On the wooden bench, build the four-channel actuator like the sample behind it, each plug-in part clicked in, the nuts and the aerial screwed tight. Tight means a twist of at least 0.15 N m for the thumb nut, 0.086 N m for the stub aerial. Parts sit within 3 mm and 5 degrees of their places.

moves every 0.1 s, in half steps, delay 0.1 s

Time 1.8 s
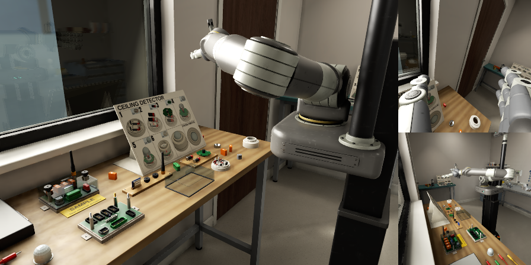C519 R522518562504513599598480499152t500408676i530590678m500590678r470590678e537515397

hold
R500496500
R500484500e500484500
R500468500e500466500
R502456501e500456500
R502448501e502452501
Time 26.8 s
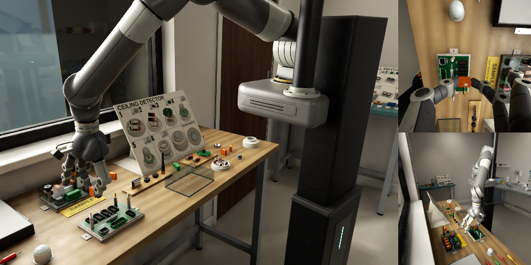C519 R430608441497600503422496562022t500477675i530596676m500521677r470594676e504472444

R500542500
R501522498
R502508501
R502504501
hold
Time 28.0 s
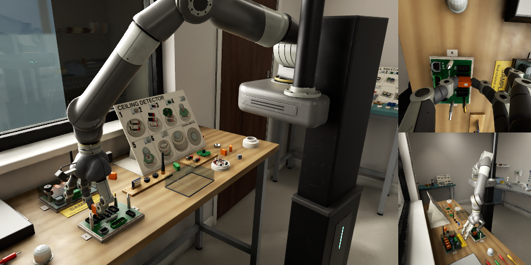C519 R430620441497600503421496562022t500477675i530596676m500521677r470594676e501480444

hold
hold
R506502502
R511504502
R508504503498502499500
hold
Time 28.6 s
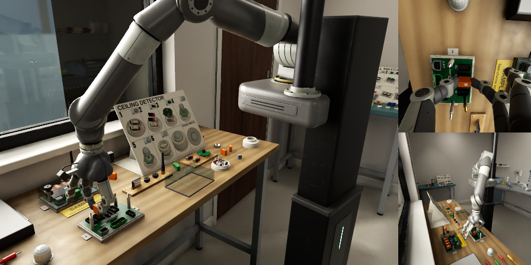C519 R432620441497600503421496562022t500477675i530596676m500521677r470594676e501479444

hold
hold
R501504498
R498508499
R498510499
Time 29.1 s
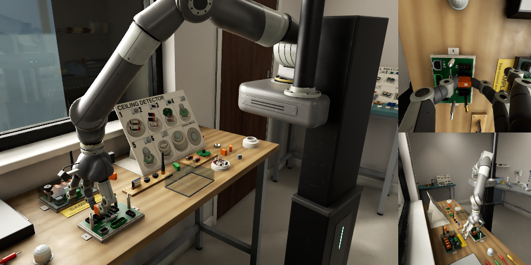C519 R432621441497600502422497562022t500477675i530596676m500521677r470594676e501479444

R500510500
R502514501
R502518501
R502520501
R502524501
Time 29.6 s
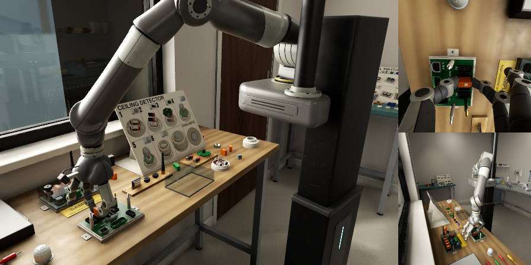C519 R432623441497600502422496562021t500477674i530596676m500522677r470594676e500481444

R502526501
R503530502
hold
hold
R502514501
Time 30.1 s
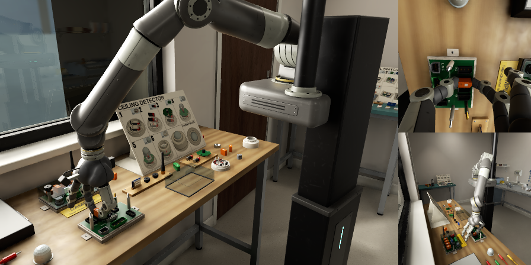C519 R432624441497600502422496562021t500477674i530596676m500522677r470594676e500482444

R502508501
R502502501
R502498501
R502498501
hold
hold
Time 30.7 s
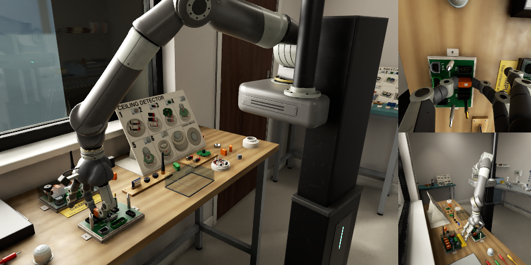C519 R432624441497600502422496562021t500477674i530596676m500522677r470594676e500482444

Rt500517494m500473489
R502500501t500500499m500499500
Rt500499500m500501500
Rt500498500m500502500
Rt500497500m500502500
hold
R500490500
R500476500t500498500m500501500
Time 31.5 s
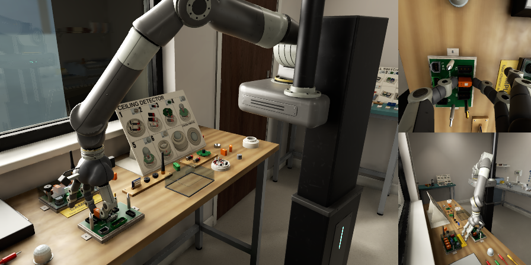C519 R432624441497600502422497562029t500473675i530596676m500525678r470594676e500482444

R501454503499504502500t500499500
R504434505497512505500t500498500i500514492m500503500r500515492
R517416518488524511500t500498501i500520488m500503500r500520489e534412518
R530410534480534515500t500497501i500522486r500522487
R537434546479534517500i500516489r500517488
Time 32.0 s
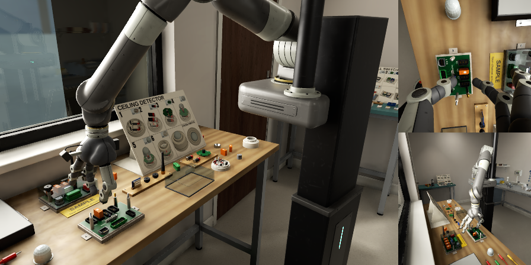C519 R434607444491599496431496572034t500470675i530610668m500528678r470609669e505468446

R539466550481530514500i500511492m500501500r500511491
R537486549483526511500i500506495r500507494
R533490544484524509500i500503497
R529494536486520507500r500503498
R523498527489514505500i500503497
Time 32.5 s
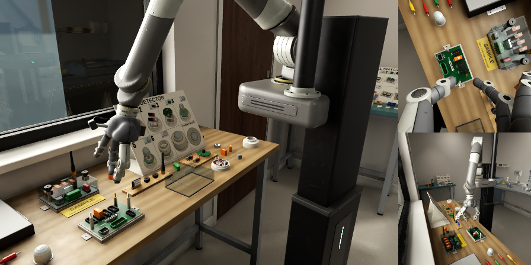C519 R443599456476596485453502588037t500469676i530622659m500529678r470624658e510448468

R519502522492512504500i500504496
R518502519493512503500
R520502523492514502500
R520502523491514503500i500503497
R519502525491512503500
